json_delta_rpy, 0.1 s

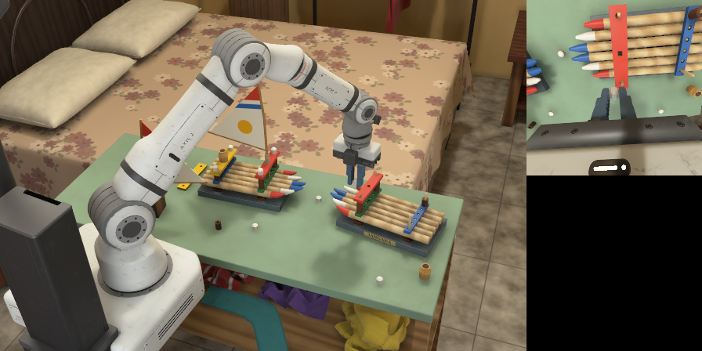R 584 -307 159, 0 1 -100, -6 -100 -1, 15. Camera -648 -779 1154, 69 42 -59, 48 -87 -6

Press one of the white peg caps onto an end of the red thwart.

{"arm": {"position": {"x": 0.5, "y": -4.5, "z": 1.6}, "grip": 0.00}}
